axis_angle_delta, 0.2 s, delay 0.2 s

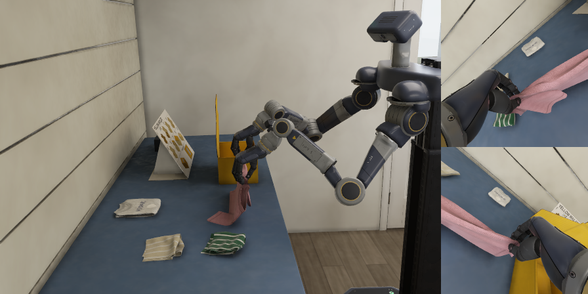R 617 -134 177, 15 0 -99, 99 0 15, 0, tips 16 41 123, 21 57 125, 4 56 124, -13 53 122, -28 55 109. L 615 134 176, 15 0 -99, -99 -1 -15, 2, tips 16 -39 123, 21 -57 125, 4 -56 125, -13 -50 122, -28 -52 109. Base. Camera 645 1570 728, 3 -96 -29, -100 -2 -4

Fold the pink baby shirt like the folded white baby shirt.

right position: -1.8 0.9 3.7; rotation: -0.28 -0.94 0.20 1.4; thumb: 0.0 0.6 -0.2; index: 0.0 -0.5 -0.2; middle: 0.0 -0.1 -0.1; ring: 0.0 0.1 0.0; little: 0.0 0.1 0.0
left position: -1.8 0.9 3.8; rotation: 0.18 -0.98 0.00 1.2; gripper: 0.0; thumb: 0.0 -1.1 -0.4; index: 0.0 0.8 -0.3; middle: 0.0 0.3 -0.1; ring: 0.0 0.0 0.0; little: 0.0 0.0 0.0
base: 0.0 0.0 0.0
